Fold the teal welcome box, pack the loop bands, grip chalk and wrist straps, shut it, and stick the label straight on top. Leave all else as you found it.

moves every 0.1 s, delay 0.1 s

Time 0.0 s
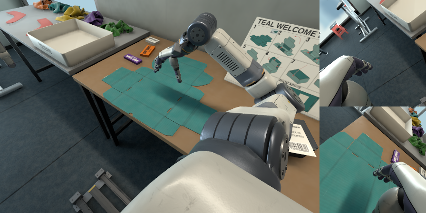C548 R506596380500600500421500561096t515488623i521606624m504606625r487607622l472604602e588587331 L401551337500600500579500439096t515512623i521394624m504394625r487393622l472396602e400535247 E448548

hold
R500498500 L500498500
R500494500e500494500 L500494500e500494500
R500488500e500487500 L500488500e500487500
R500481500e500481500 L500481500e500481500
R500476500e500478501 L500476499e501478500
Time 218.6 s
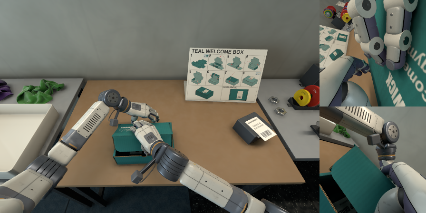C549 R478640329473588539451452573096t516491622i521606624m504606626r487607621l472604602e577633260 L480656360513599508401514493095t517508623i521402626m504394625r487393622l472397603e412622287 E506548

hold
L500500500500500500500i501500500
Li501501501
Li501502501
Li500503501
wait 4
Li501500500
hold
hold
Rt499501500
hold
hold
Li500499500
hold
hold
hold
Li501499499
Lt501500500
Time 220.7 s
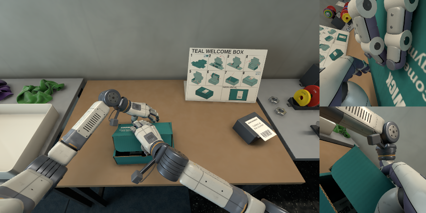C549 R478640329473588539451452573096t516491622i521606624m504606626r487607621l472604602e577633260 L480656361513599508401514493095t517508623i521402626m504394625r487393622l472397603e412622288 E506548

hold
Li500501501
Li500502501
hold
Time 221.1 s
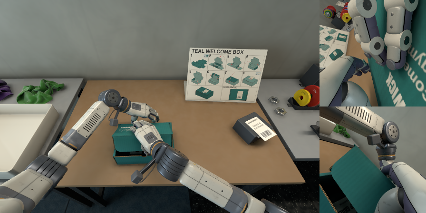C549 R478640329473588539451452573096t516491622i521606624m504606626r487607621l472604602e577633260 L480656361513599508401514493095t517508623i521402626m504394625r487393622l472397603e412622288 E506548

Li501500500
hold
Lt501500500
Lt501500500
Lt501500500
Lt501500500i500499500
Lt501500500
Lt501500500
Lt501500500
Lt501500500i501500499
Lt501500500i501499499
Lt501500500
Lt500501500i500501501
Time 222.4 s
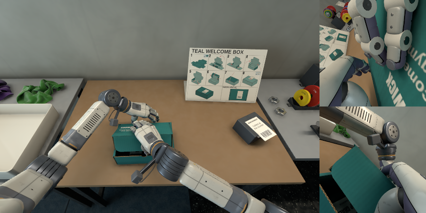C549 R478640329473588539451452573096t516491622i521606624m504606626r487607621l472604602e577633260 L480656361513599508401514493095t517508623i521402626m504394625r487393622l472397603e412622288 E506548

Lt500501500
Lt501500500
Lt501499500i501500500
hold
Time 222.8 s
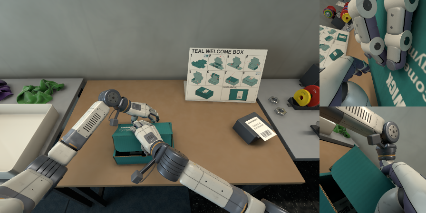C549 R478640329473588539451452573096t516491622i521606624m504606626r487607621l472604602e577633260 L480656361513599508401514493095t516508623i521402626m504394625r487393622l472397603e412622288 E506548

Li501499499
Li501499499
hold
Li500501501
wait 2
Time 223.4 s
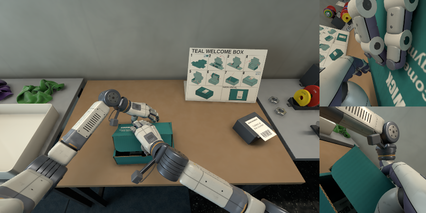C549 R478640329473588539451452573096t516491622i521606624m504606626r487607621l472604602e577633260 L480656361513599508401514493095t516508623i521401626m504394625r487393622l472397603e412622287 E506548

Li501500500
hold
Li501498499
hold
Li500498499
Li500499500
Li500499500
